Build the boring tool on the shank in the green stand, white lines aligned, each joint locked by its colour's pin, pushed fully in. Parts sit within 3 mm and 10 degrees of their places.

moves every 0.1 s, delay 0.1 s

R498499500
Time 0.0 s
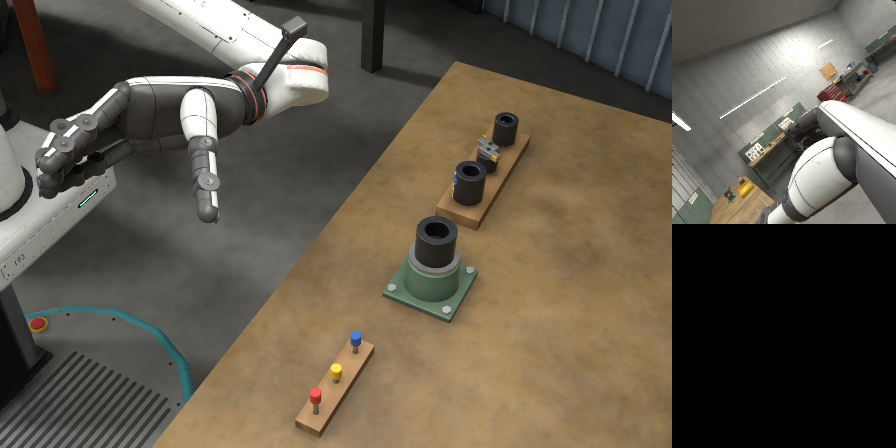C545 R447645414487511401405472509136t521485675i530648677m506649678r482650673l460647646e394607495

B500503500
B500510500
B500520500
B500531500
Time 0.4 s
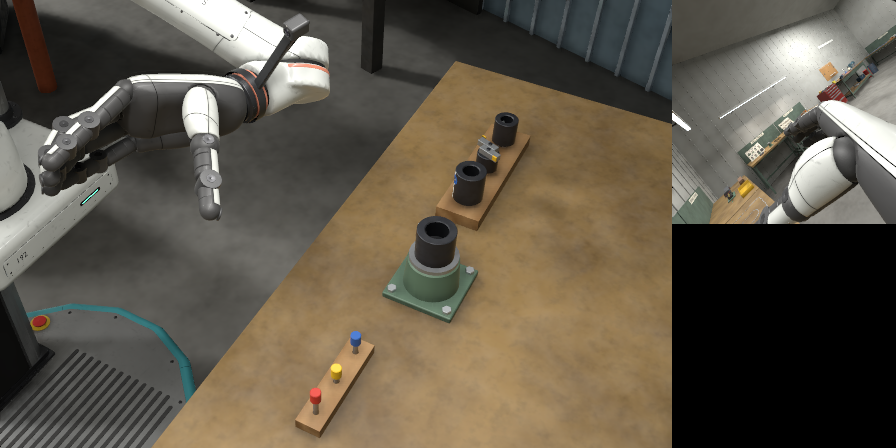C545 R448645416487511401405472509136t521485675i530648677m506649678r482650673l460647646e395607496

B500540500
B500548500
B500554500
B501560500
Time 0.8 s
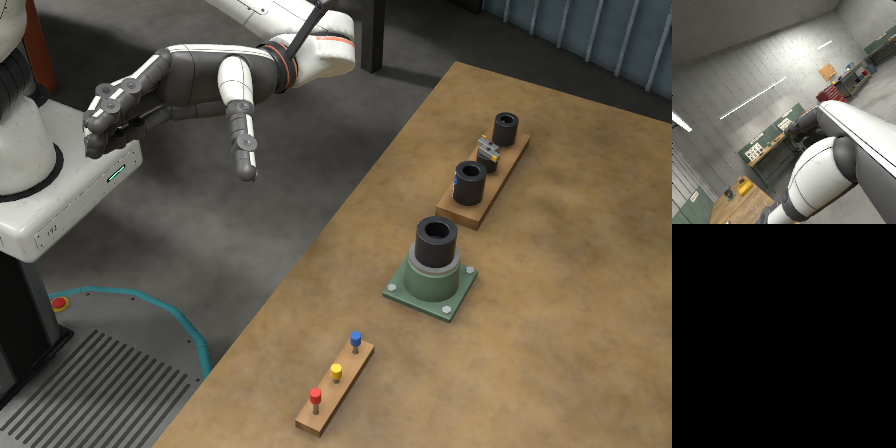C545 R457645432487511401405472509136t521485675i530648677m506649678r482650673l460647646e403607511

B501563500
B500566500
B500567500
B500566500
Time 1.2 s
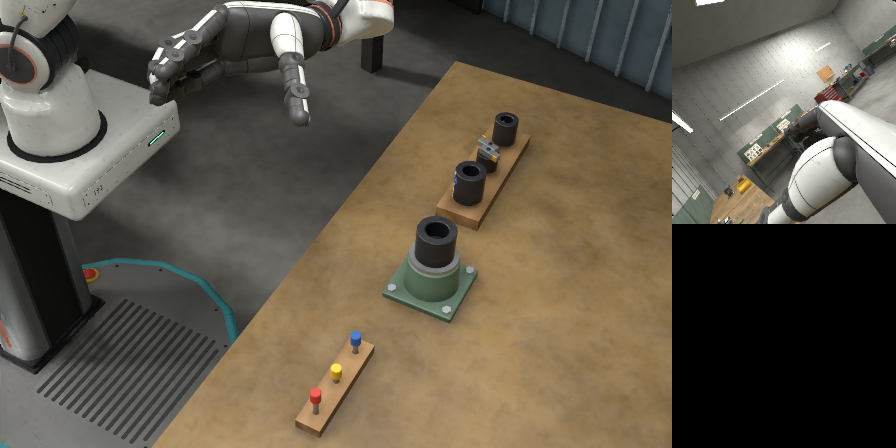C545 R472645461487511401405472509136t521485675i530648677m506649678r482650673l460647646e420607542

B500564500
B500559500
B500554500
B500547500
